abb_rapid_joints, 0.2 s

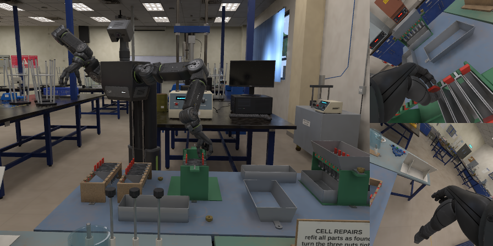R joints 143 23 -116 127 -89 66 -80, 410 -25 496, 0 0 -100, 100 0 0, 81, tips 13 -10 103, 18 89 104, 3 90 105, -11 90 102, -24 88 86. L joints 42 101 -89 94 68 -59 136, 220 653 179, 12 -10 -99, 59 -79 15, 18, tips 13 -24 104, 20 -55 105, 5 -54 105, -9 -34 52, -18 -34 46. Torso joints 913. Base. Camera 1379 1298 562, -83 -53 -17, -54 84 1
T_ROB_R: MoveAbsJ [143.0,23.3,-115.5,127.0,-89.2,66.0,-79.7], vmax, fine, tool0;
T_ROB_R: g_MoveTo 80.6;
T_ROB_R: Set_thumb [12.5,-10.3,103.3];
T_ROB_R: Set_index [17.7,89.0,104.3];
T_ROB_R: Set_middle [3.3,89.6,105.3];
T_ROB_R: Set_ring [-10.5,89.9,102.2];
T_ROB_R: Set_little [-23.7,87.8,85.8];
T_ROB_L: MoveAbsJ [41.8,101.3,-88.6,93.7,67.5,-59.1,136.5], vmax, fine, tool0;
T_ROB_L: g_MoveTo 18.4;
T_ROB_L: Set_thumb [12.6,-23.6,104.2];
T_ROB_L: Set_index [19.5,-55.1,105.1];
T_ROB_L: Set_middle [5.1,-54.2,105.1];
T_ROB_L: Set_ring [-8.6,-34.3,52.2];
T_ROB_L: Set_little [-18.4,-33.7,45.6];
Set_torso [913.0];
Set_base [0.0,0.0,0.0];

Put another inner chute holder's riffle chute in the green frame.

T_ROB_R: MoveAbsJ [143.1,23.3,-115.5,127.1,-89.2,66.1,-79.7], vmax, fine, tool0;
T_ROB_L: MoveAbsJ [42.5,104.2,-86.6,96.5,68.1,-61.3,134.6], vmax, fine, tool0;
T_ROB_L: g_MoveTo 18.5;
T_ROB_L: Set_thumb [12.6,-23.8,104.1];
T_ROB_L: Set_index [19.5,-55.4,105.1];
T_ROB_L: Set_middle [5.1,-53.8,105.0];
T_ROB_L: Set_ring [-8.7,-33.8,55.1];
T_ROB_L: Set_little [-17.4,-32.9,49.0];
